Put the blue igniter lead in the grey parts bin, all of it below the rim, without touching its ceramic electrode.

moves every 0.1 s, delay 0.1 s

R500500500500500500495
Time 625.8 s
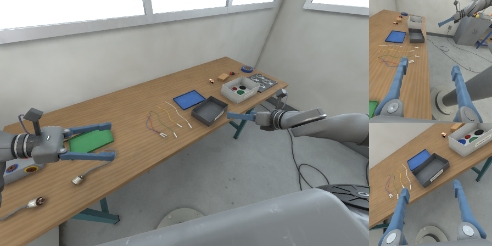C549 R565604356467559574595521525124e646534259 L437589311582543538543498410124e372615223

R492502501499498499500
R480506502499496498483
R464511503498492495500
R449515504496488493472
R439518505495485491500
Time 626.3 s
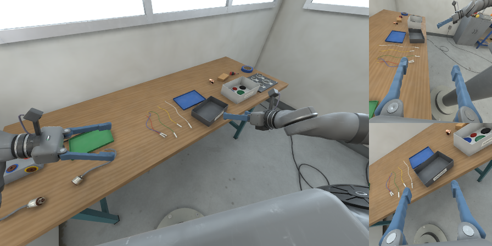C549 R556607357465562570593518531096e646543267 L437589311582543538543498410124e372615223

R433519505495483491488
R430520505495483491500e465586564
R427520505495482490488
R427520505495482490500
R426520505495482490489
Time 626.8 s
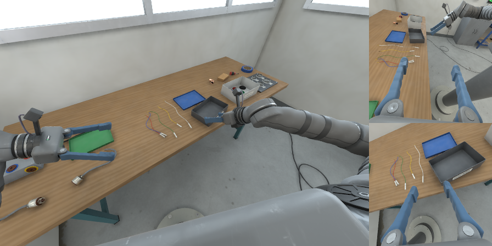C549 R532614360459571558587510549073e637570286 L437589311582543538543498410124e372615223

R427519504495482490500
R427520505495482490488
R428520505495482490500
R429520505495483490488
R429520505495483490500
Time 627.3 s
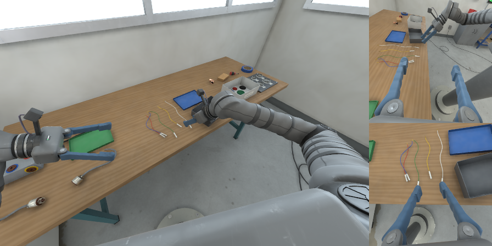C549 R500623362457581540572503570041e606589314 L437589311582543538543498410124e372615223

R429519505495483490488
R429519505495483490500e423505533
R429519505495482490490e421503528
R432519504495483490500
R436518504495484491496
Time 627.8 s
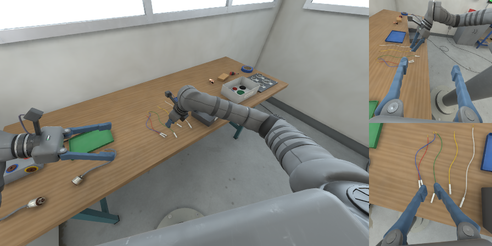C549 R472631365462589524553500585019e576591328 L437589311582543538543498410124e372615223

R447515503496487493500
R459511503498490495500
R474508502499494497500
R486504501
R494502501
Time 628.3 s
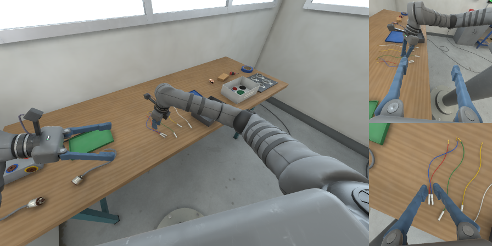C549 R457635366466593515541500591016e557589331 L437589311582543538543498410124e372615223

hold
hold
hold
R495509503500502500500
R490518505500503500500
R488524506500504500500
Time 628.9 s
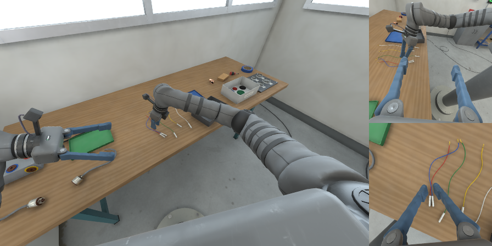C549 R455637366466593516542500591016e555590330 L437589311582543538543498410124e372615223

R489524506500504500500
R492521504
R495519502
R498516501
R500514500
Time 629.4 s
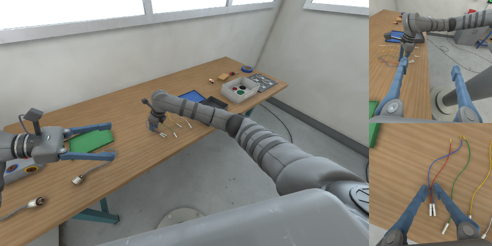C549 R452646368467593517545500589016e551594328 L437589311582543538543498410124e372615223

R500510500
R500506500
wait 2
R500503500
R500503500500500500492
R500503500500500500492
R500503500500500500492
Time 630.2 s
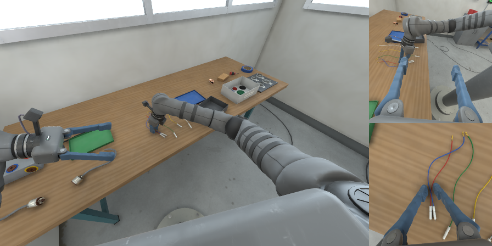C549 R452648368467593517546500589016e551595328 L437589311582543538543498410124e372615223

hold
R500503500500500500493
hold
R500502501500500500494
hold
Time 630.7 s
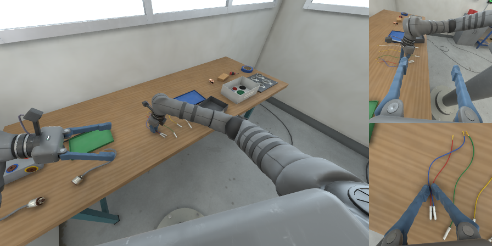C549 R452648368467593517546500589001e551595328 L437589311582543538543498410124e372615223

R500500501
R500494501500501500500
R499485502
R499471503
R498459504500502500500
R498448507500503500500
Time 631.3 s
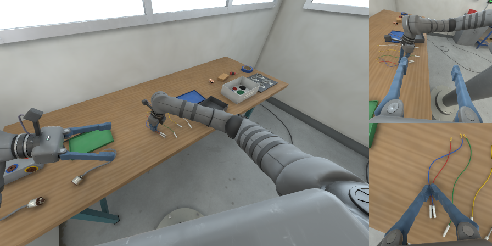C549 R452645368467593517546500589000e551593329 L437589311582543538543498410124e372615223

R498440508500503500500
R499435509500503500500
R499433510500503500500
R500433512500503500500
R500433513500503500500
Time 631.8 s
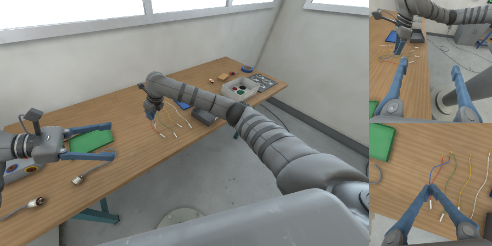C549 R451619372467593519550500586000e549577335 L437589311582543538543498410124e372615223

R501434514500503500500
R501436514500503500500
R501442513
R501449511500502500500
R501461509
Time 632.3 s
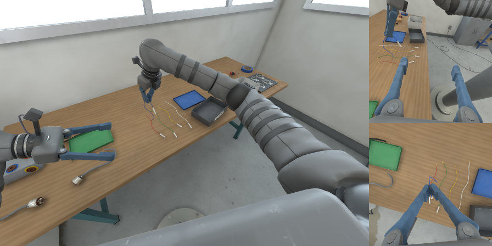C549 R451594377468593520553500584000e546561338 L437589311582543538543498410124e372615223

R501471506500502500500
R501483504
R500491502
hold
hold
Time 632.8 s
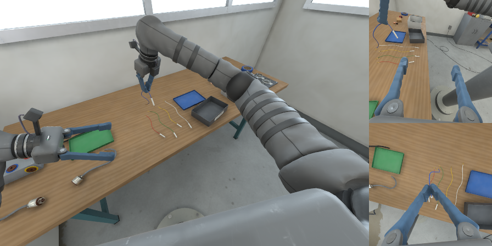C549 R452585380469593521555500583000e545555338 L437589311582543538543498410124e372615223

hold
hold
R500500500
hold
hold
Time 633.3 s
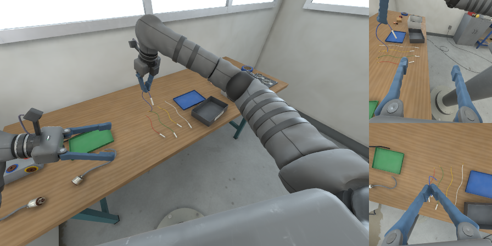C549 R452585380469593521555500583000e545555338 L437589311582543538543498410124e372615223

hold
hold
hold
hold
hold
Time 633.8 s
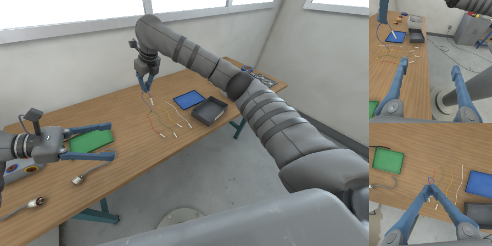C549 R452585380469593521555500583000e545555338 L437589311582543538543498410124e372615223

hold
hold
hold
hold
hold
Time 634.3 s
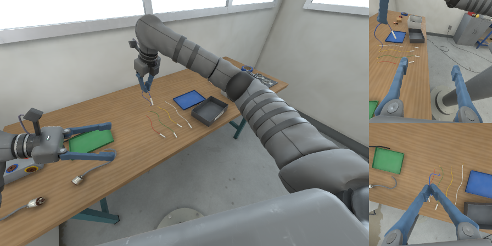C549 R452585380469593521555500583000e545555338 L437589311582543538543498410124e372615223

hold
hold
hold
hold
hold
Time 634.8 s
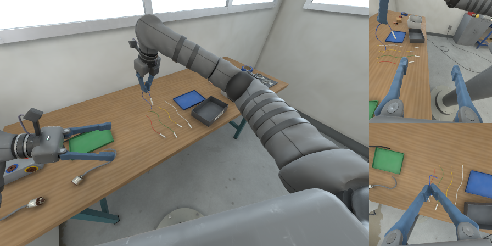C549 R452585380469593521555500583000e545555338 L437589311582543538543498410124e372615223

hold
hold
hold
hold
hold
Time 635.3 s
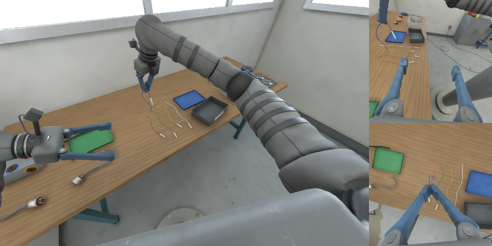C549 R452585380469593521555500583000e545555338 L437589311582543538543498410124e372615223

R504500500
R510500501500501500500
R519500501500502500500
R529500502500504500500e525505502
R541499503500506500500
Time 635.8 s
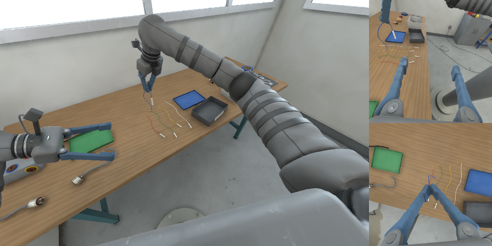C549 R457585380469592522557500582000e550556339 L437589311582542538543498410124e372615223

R552499504500507500500
R562499504500508500500
R569499504500509500500
R573499504500510500500
R575499504500510500500
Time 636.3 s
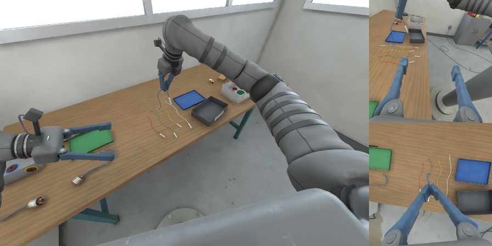C549 R480584381471592526566499575000e571557338 L437589311582542538543498410124e372615223

R576499504499510500500
R575499504499510500500
R575500505499510500500
R572502505500510500500
R567508505500510500500
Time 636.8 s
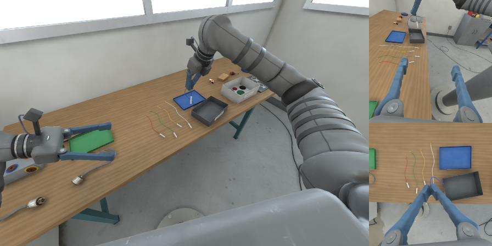C549 R510584383474592530575500566000e596558330 L437589311582542538543498410124e372615223

R559514504500509500500
R548523504500507499500
R538531504
R527539505
R519546507
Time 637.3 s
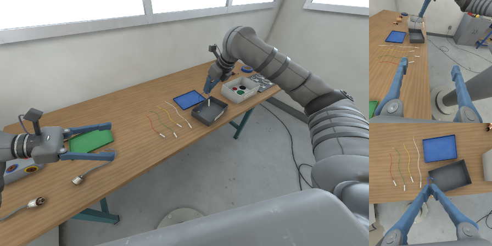C549 R529593385477592532581500559000e609563321 L436589311582542538543498410124e372615223

R513549510
R510551514500501500500
R511549519
R512547524
R514543528
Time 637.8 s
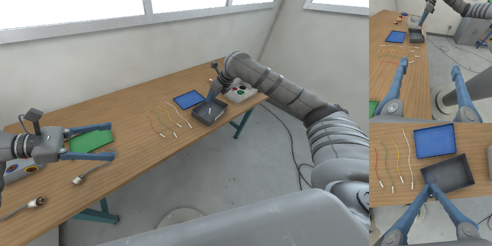C549 R533613391477592532581500558000e611573318 L437589311582543538543498410124e372615223

R516539531
R517534533
R518530532
R519525531
R519521529
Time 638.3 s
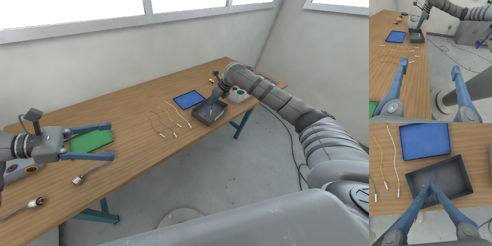C549 R540626403477592532581500558000e607579318 L437589311582543538543498410124e372615223

R518518528
R518518526
R517519524
R515521522
R513522519
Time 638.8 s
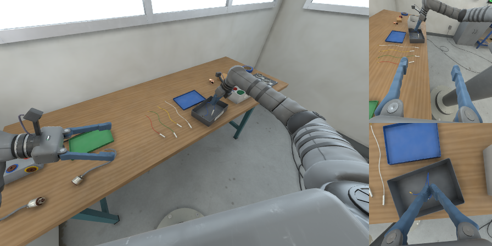C549 R547634413477592532581500558000e603582320 L437589311582543538543498410124e372615223

R511523516
R509523512
R508522510
R506519507
R504516505
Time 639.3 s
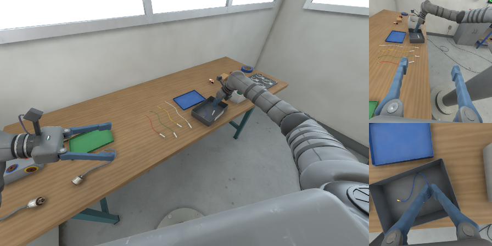C549 R551643418477592532581500558000e599585321 L437589311582543538543498410124e372615223

R503511503
R501508501
hold
R500502500
hold
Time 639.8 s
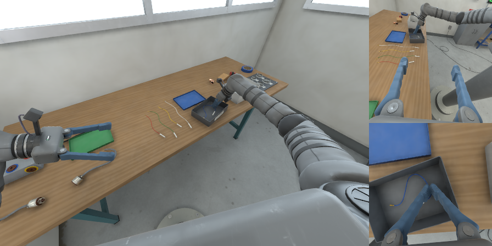C549 R551646419477592532581500558000e599586321 L437589311582543538543498410124e372615223

hold
hold
hold
hold
hold
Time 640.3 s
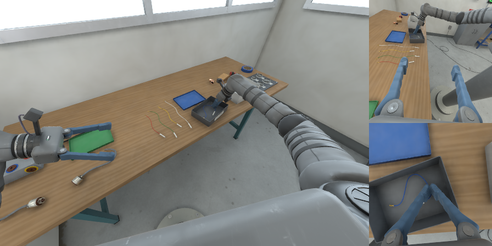C549 R551646419477592532581500558000e599586321 L437589311582543538543498410124e372615223

hold
hold
hold
hold
hold
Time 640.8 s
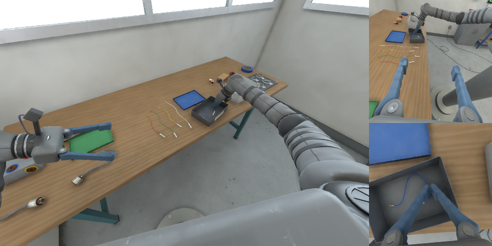C549 R551646419477592532581500558000e599586321 L437589311582543538543498410124e372615223

hold
hold
hold
hold
hold
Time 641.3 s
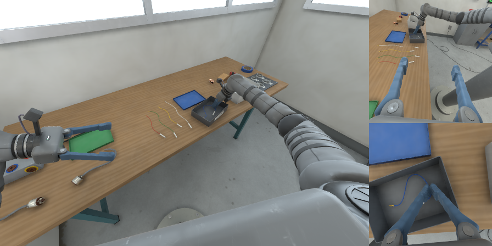C549 R551646419477592532581500558000e599586321 L437589311582543538543498410124e372615223

hold
R500500500500500500513
hold
hold
hold
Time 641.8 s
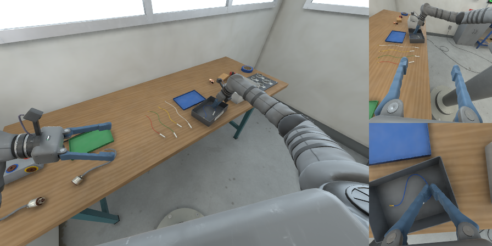C549 R551646419477592532581500558012e599586321 L437589311582543538543498410124e372615223

hold
hold
R500498500
R500489500
R500478500
